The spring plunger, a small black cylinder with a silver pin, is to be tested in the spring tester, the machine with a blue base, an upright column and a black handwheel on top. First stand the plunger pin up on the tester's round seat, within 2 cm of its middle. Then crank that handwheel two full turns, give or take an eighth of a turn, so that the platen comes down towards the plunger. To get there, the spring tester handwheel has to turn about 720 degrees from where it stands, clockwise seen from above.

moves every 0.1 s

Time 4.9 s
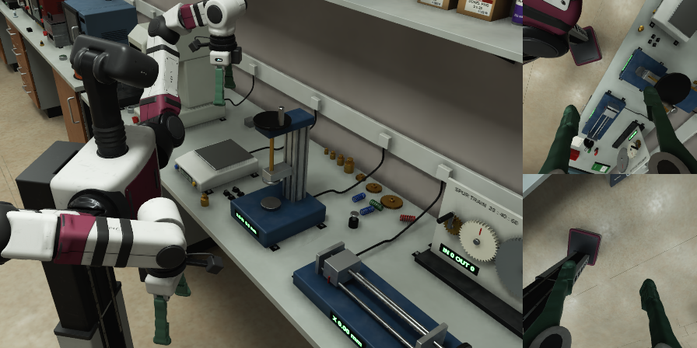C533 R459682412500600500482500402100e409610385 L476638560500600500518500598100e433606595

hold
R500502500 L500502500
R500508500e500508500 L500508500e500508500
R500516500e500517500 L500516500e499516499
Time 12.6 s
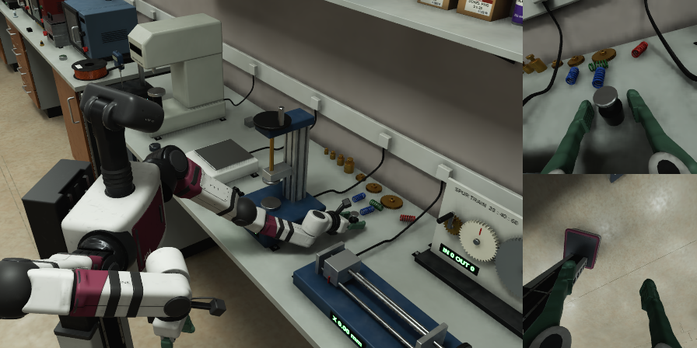C533 R459709412500600500482500402100e409636385 L582771598571541557562500422054e486732558

L500499500500500500460
L501500500500500500460
hold
L500500500
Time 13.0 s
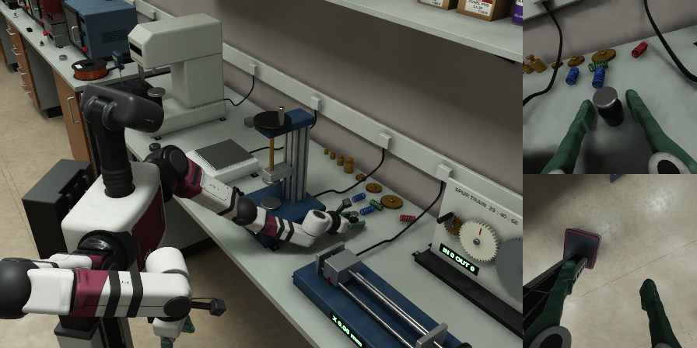C533 R459709412500600500482500402100e409636385 L582771598571541557562500422051e486731558

L499500500500500500460
L499500500500500500461
hold
hold
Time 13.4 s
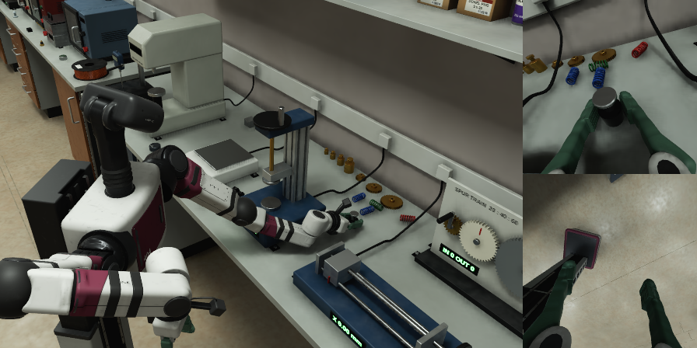C533 R459709412500600500482500402100e409636385 L582771598571541557562500422032e486731558

hold
hold
hold
R500498500 L500498500
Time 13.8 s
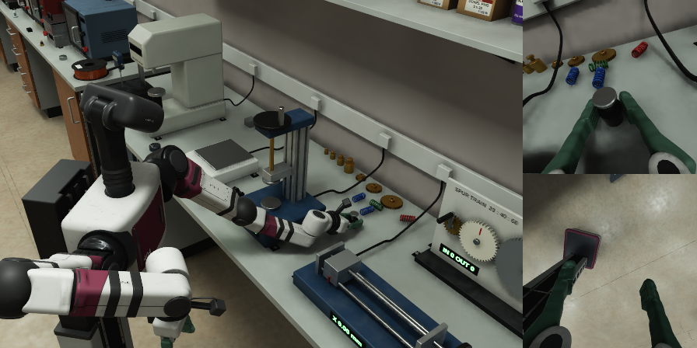C533 R459709412500600500482500402100e409636385 L582771598571541557562500422032e486731558

R500493500e499495499 L500493500e499494500
R499486500e500487499 L500485499e500486500
R499480500e500480500 L500479499e499481500
R499476500e499479500 L499474499e497482501
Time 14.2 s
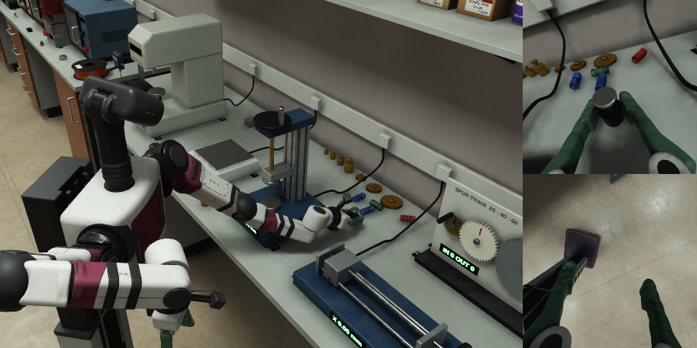C533 R459703412500600500482500402100e409631385 L582765598571541557562500422032e486726558

R499476500e499480500 L499474500e497482501
R499479500e500481500 L499478500e499481501
R500481500e500480500 L500480500e500480500
R500480499e500480500 L500479500e499481501
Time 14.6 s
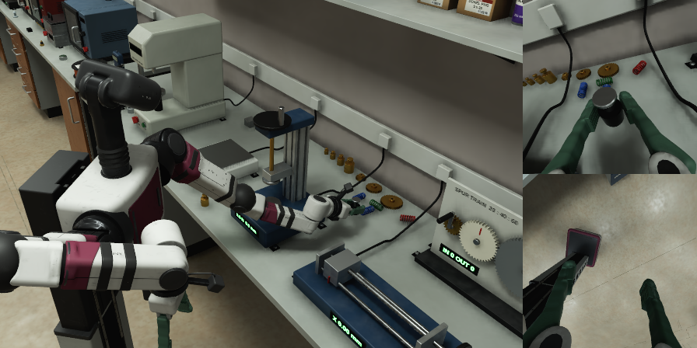C533 R459693412500600500482500402100e408622385 L582755598571541557562500422032e485718558

R499480499e500481500 L500479500e499481501
R499481500e500481500 L499481500e500480500
R499481500e500480500 L499480500e500480500
R500481500e501480500 L500480500e500480500
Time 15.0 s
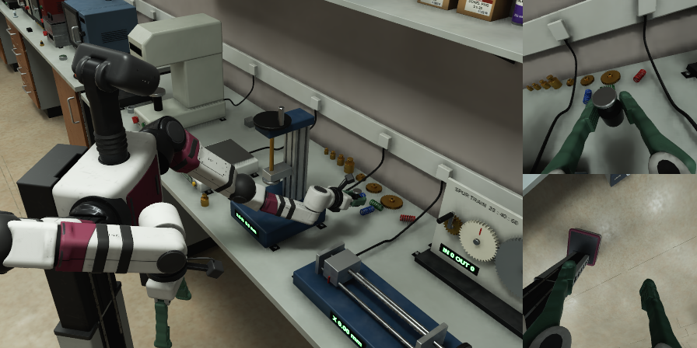C533 R459684412500600500482500402100e408613385 L582746598571541557562500422032e485709558

R500482500e500480500 L500481500e500480500
R500485500e502481500 L500485500e501479499
R499492500e502486499 L500491500e502483499
hold
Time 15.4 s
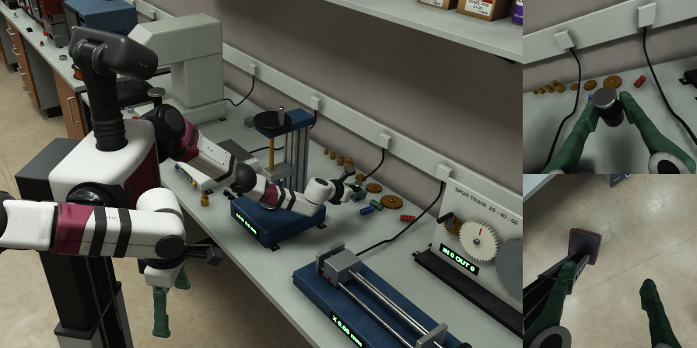C533 R459678412500600500482500402100e409605385 L582740598571541557563500422032e486701558

hold
hold
L500499500
hold
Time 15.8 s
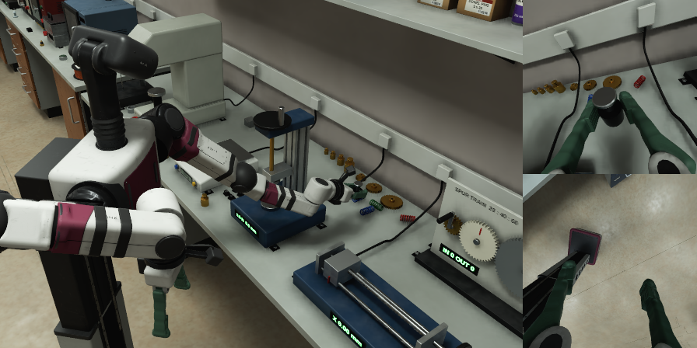C533 R459678412500600500482500402100e409605385 L582740598571541557562500422032e486701558

L493499498
L481500494
L468502491500499500500
L458501489500498500500
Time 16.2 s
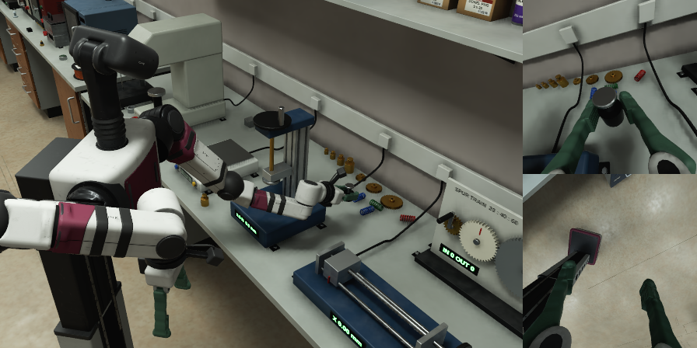C533 R459678412500600500482500402100e409605385 L572740595571541557563500422032e476709559

L452501487501498500500
L450502486501497499500
L450502486
L451502486501498500500
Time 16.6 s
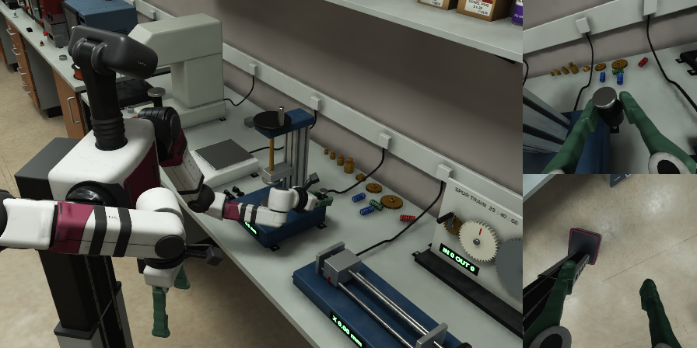C533 R459678412500600500482500402100e409605385 L550741589570541559565500424032e454719558

L451503487501497500500
L450503487500497500500
L450502490500498500500
L449503494
